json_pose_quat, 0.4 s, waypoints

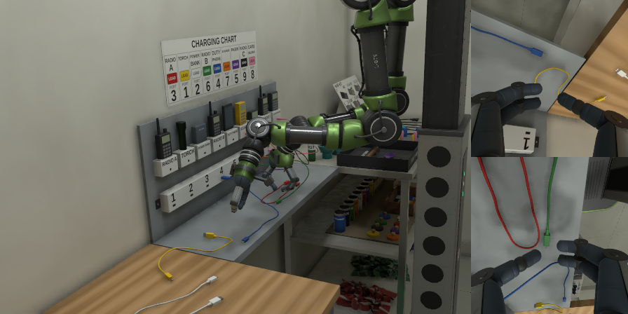R 410 59 45, -2 21 -98, -100 1 2, 21, tips 0 -20 130, 12 18 131, -12 18 130. L 391 417 112, 28 13 -95, -29 96 4, 21, tips 0 20 129, 12 -18 131, -12 -19 131. Base. Camera -281 1555 646, 48 -83 -27, -87 -49 -6
{"right": {"position": [0.410, 0.059, 0.045], "rotation": [0.069, -0.697, 0.709, 0.081], "gripper": 0.021, "thumb": [0.000, -0.020, 0.130], "index": [0.012, 0.018, 0.131], "middle": [-0.012, 0.018, 0.130]}, "left": {"position": [0.391, 0.417, 0.112], "rotation": [0.149, -0.142, 0.978, 0.044], "gripper": 0.021, "thumb": [0.000, 0.020, 0.129], "index": [0.012, -0.018, 0.131], "middle": [-0.012, -0.019, 0.131]}, "base": [0.000, 0.000, 0.000]}

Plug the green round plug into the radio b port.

{"right": {"position": [0.413, 0.061, 0.030], "rotation": [0.073, -0.697, 0.709, 0.081], "index": [0.012, 0.019, 0.130]}, "left": {"gripper": 0.022, "index": [0.012, -0.019, 0.131], "middle": [-0.012, -0.018, 0.131]}}
